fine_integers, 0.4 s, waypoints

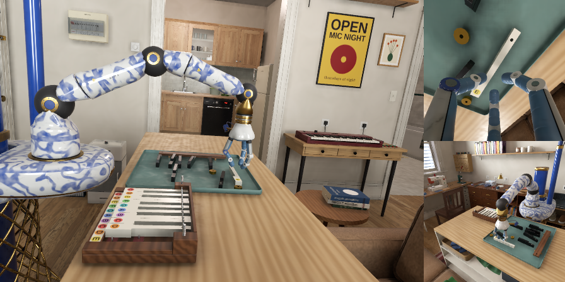R 675 7 921, 0 -1 -100, 100 -1 0, 29, tips 0 -23 146, 19 11 146, -19 11 147. Base. Camera 431 -933 1209, 14 97 -22, 99 -13 8
67479,673,92061,22297,22042,-167,2894,0,-2297,14623,1901,1140,14600,-1939,1095,14657,0,0,0

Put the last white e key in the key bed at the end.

67396,627,88449,22292,22017,-5,2988,0,-2299,14619,1934,1157,14595,-1972,1105,14669,1,8,3
